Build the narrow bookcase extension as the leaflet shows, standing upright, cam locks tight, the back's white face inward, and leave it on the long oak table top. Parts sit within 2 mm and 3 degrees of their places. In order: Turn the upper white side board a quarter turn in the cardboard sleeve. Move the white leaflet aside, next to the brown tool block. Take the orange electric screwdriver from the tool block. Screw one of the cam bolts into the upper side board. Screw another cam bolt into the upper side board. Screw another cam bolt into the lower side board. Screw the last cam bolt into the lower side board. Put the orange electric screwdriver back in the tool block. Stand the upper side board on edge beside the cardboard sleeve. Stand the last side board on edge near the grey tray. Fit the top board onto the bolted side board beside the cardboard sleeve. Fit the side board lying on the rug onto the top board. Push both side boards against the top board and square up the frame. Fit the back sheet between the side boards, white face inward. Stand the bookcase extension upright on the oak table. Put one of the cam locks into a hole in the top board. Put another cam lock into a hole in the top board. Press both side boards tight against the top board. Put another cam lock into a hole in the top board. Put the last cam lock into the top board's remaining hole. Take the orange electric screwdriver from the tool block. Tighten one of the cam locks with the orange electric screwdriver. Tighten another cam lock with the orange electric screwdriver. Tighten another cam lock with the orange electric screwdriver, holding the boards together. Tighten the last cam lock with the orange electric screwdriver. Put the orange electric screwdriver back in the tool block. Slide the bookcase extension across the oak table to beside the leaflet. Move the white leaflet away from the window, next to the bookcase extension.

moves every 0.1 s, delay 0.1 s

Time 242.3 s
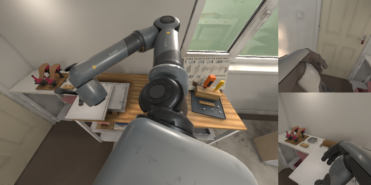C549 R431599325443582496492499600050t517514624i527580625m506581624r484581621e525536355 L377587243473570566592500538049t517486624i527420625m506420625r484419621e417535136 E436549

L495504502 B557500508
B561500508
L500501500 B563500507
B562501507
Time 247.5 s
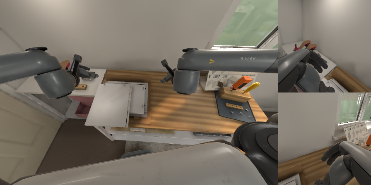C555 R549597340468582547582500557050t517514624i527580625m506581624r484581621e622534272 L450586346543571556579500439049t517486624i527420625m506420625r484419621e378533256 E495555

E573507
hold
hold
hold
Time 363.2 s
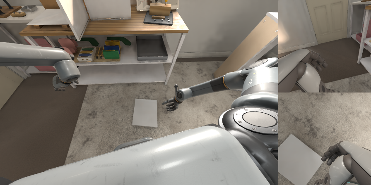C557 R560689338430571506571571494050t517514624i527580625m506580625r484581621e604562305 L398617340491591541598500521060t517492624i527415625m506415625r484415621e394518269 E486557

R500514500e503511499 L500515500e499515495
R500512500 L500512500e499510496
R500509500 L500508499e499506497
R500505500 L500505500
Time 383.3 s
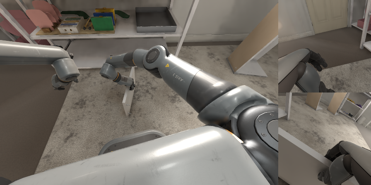C557 R484653363502598517599500489012t517533623i525561624m506561625r486559622e520561319 L398615340491591541598500521060t517492624i527415625m506415625r484415621e394517269 E486557

R500495500
R500489500
R503481499
R507475496
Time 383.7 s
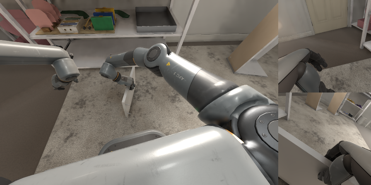C557 R484651362502599517599500489012t517533623i525562625m506561625r486559622e520560319 L398615340491591541598500521060t517492624i527415625m506415625r484415621e394517268 E486557

R512470492
R516469490
R516471489e521468508 Le500497498
R514475489e517472505
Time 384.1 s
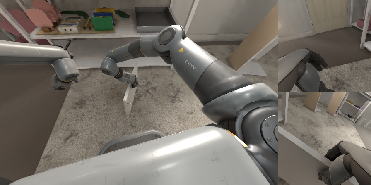C557 R489639359502598517599500489012t517533623i525562625m506561625r486559621e528549324 L398615340491591541598500521060t517492624i527415625m506415625r484415621e394517268 E486557

R511480492e515477503
R508485495e511482501
R504491497e505488500
Re503494500
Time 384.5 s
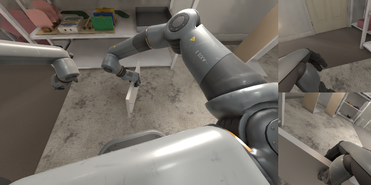C557 R494632356502599517599500489012t517533623i525562625m506561625r486558621e534540325 L398615340491591541598500521060t517492624i527415625m506415625r484415621e394516269 E486557

hold
hold
hold
Rt504534484i498480492m500490495
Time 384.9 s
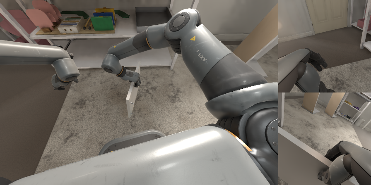C557 R494633356502599517599500489012t517533623i525562625m506561625r486559621e535540325 L398615340491591541598500521060t517492624i527415625m506415625r484415621e394517269 E486557

hold
R499497501
hold
hold
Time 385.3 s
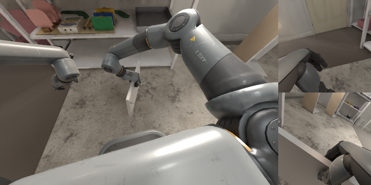C557 R494633356502599517599500489012t517533623i525562625m506560625r486558621e534540325 L398615340491591541598500521060t517492624i527415625m506415625r484415621e394517269 E486557

hold
R500496499
R500493500 L500497500
R500490500e502488500 L500494500e499493497
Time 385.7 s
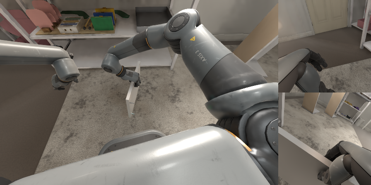C557 R494633356502599517599500489012t517533623i525562625m506560625r486558621e534540325 L398615340491591541598500521060t517492624i527415625m506415625r484415621e394517268 E486557

R500487499e502485500 L500490499e499488498
R500484499e502482500 L500487499e499485499
R500482500e502480500 L500485499e499483499
R500479500e501476500 L500482500e500480499
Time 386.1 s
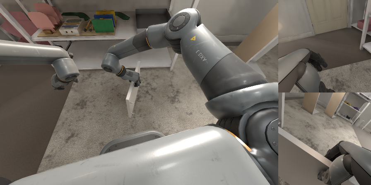C557 R494632356502599517599500489012t517533623i525562625m506560625r486558621e535541325 L398615340491591541598500521060t517492624i527415625m506415625r484415621e394518268 E486557

R500475499e502474500 L500479500e500477498
R500472499e503472500 L500476499e499476497
R500470500e503470500 L500474499e499475495
R500474500e502473500 L500477500e499477497
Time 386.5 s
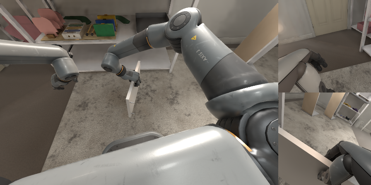C557 R494631356502599517599500489012t517533623i525562625m506560625r486558621e535541325 L398614340491591541598500521060t517492624i527415625m506415625r484415621e394518268 E486557

R500476499e502475500 L500479500e500477498
R499477499e502475500 L500480500e500478498
R500478500e501476500 L500482499e500479499
R500478500e501476500 L500482499e500479499
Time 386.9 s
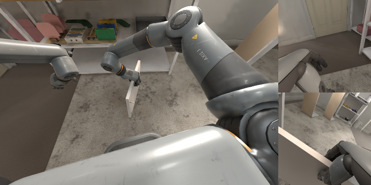C557 R494631356502599517599500489012t517533623i525562625m506560624r486558621e535540325 L398613340491591541598500521060t517492624i527415625m506415625r484415621e394517267 E486557

R500477499e502475500 L500480500e500478498
R500477499t503534484m500491496e502475500 L500480500e499479498
R500476500e502475500 L500479499e499478498
R500477500e501475500 L500480499e500477499
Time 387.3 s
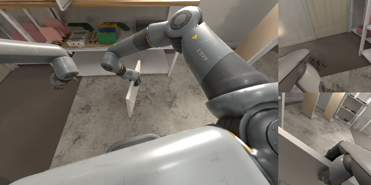C557 R494631356502599517599500489012t517533623i525562625m506560625r486558621e535540325 L398613340491591541598500521060t517492624i527415625m506415625r484415621e394517267 E486557

R500476499e501474500 L500480499e500477499
R500475499e502473500 L500478499e500477498
R499475499e502474500 L500479500e500478498
R500477499e502475500 L501480500e500479498
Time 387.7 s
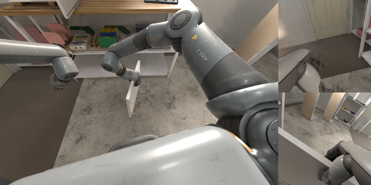C557 R494631356502599517599500489012t517533623i525562625m506560625r486558621e535540325 L398613340491591541598500521060t517492624i527415625m506415625r484415621e394517267 E486557

R500479499e501477500 L501483499e500480499
R500479500e502477500 L500483499e500480499
R500478500e502476500 L500482499e499479499
R500476499e502474500 L500479500e499477498
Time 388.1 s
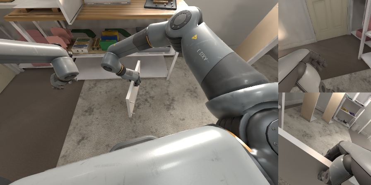C557 R494631356502599517599500489012t517533623i525562625m506560625r486558621e535540325 L398613340491591541598500521060t517492624i527415625m506415625r484415621e394517267 E486557

R499474499e502473500 L500477499e500476497
R499477499e502475500 L500480499e500478498
R500477499e502475500 L500480499e499478498
R500475499e502473500 L500479500e500477498
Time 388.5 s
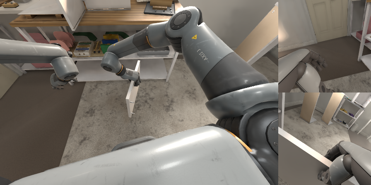C557 R494631356502599517599500489012t517533623i525562625m506560625r486559621e535540325 L398613340491591541598500521060t517492624i527415625m506415625r484415621e394517267 E486557

R500475500e502474500 L500479499e500478498
R500478499e502476500 L500481499e500479499
R500478499e502475500 L500481499e500478499
R500476499e502474500 L500480500e500478499
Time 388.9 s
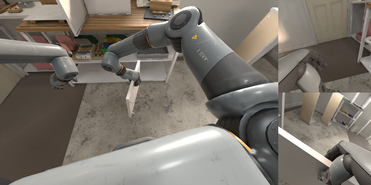C557 R494631356502599517599500489012t517533623i525562625m506560625r486559621e535540325 L398613340491591541598500521060t517492624i527415625m506415625r484415621e394517267 E486557

R500475499e502474500 L501479499e499478498
R500476499e502474500 L501480499e500478498
R500478499e502476500 L500481499e500479498
R500478500e502476500 L500481500e499479498
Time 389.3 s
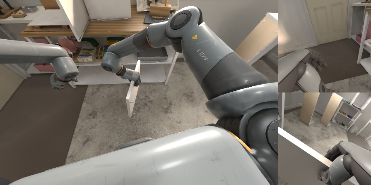C557 R494631356502599517599500489012t517533623i525562625m506560625r486559621e535540325 L398613340491591541598500521060t517492624i527415625m506415625r484415621e394517268 E486557

R500477500e501475500 L500480499e499478499
R500475499e502473500 L500478499e500476498
R500476498e502474500 L500480499e500477498
R500476499e502475500 L500480499e500478498
